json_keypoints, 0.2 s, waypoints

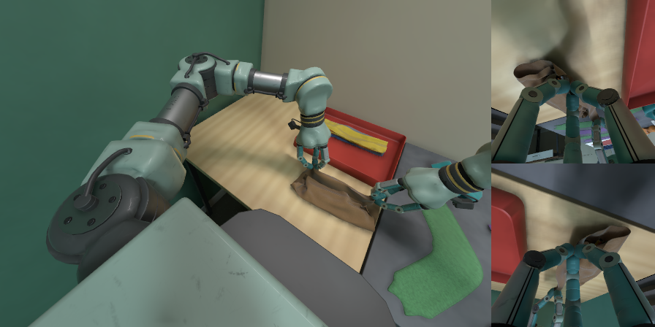R 494 -102 61, 2 34 -94, -98 20 5, 1, tips 0 -8 147, 5 6 148, -9 5 144. L 489 94 67, 1 -35 -94, 99 13 -4, 2, tips 0 4 147, 9 -8 147, -10 -6 145. Base. Camera 85 49 481, 49 41 -77, 64 -77 0
{"right": {"points": [492.4, -142.8, 173.5, 504.6, -104.1, 60.0, 484.1, -99.9, 61.2], "thumb": [0.0, -7.5, 147.5], "index": [5.4, 5.7, 147.6], "middle": [-8.8, 4.7, 144.1]}, "left": {"points": [487.0, 136.2, 179.3, 499.6, 95.9, 66.4, 477.6, 92.9, 67.2], "thumb": [0.0, 4.2, 147.4], "index": [8.7, -7.7, 147.4], "middle": [-9.6, -6.5, 144.6]}, "base": [0.0, 0.0, 0.000]}

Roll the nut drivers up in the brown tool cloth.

{"right": {"points": [488.9, -150.9, 173.6, 500.4, -102.2, 64.0, 478.7, -101.4, 64.3], "thumb": [0.0, 8.3, 138.4], "index": [-12.9, -7.8, 134.8], "middle": [2.7, -1.9, 137.3]}, "left": {"points": [482.3, 144.0, 180.8, 493.4, 94.6, 71.5, 472.5, 95.0, 71.2], "thumb": [0.0, -11.2, 138.6], "index": [-9.2, 5.5, 134.8], "middle": [3.2, 1.4, 136.6]}}
